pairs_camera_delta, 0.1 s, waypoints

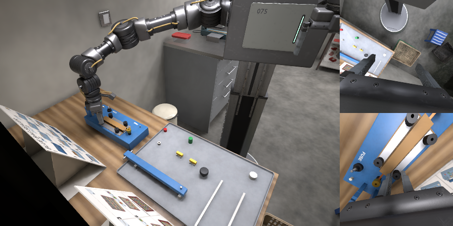R -341 31 960, 2 77 63, 29 60 -74, 26. L 463 -189 603, 2 77 64, 95 17 -24, 110. Camera 714, -2 -77 -64

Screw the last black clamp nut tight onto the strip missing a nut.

R: position x=+0 y=+0 z=+1 rotation rx=-1.1 ry=-35.0 rz=-28.8 | L: position x=+1 y=+0 z=+0
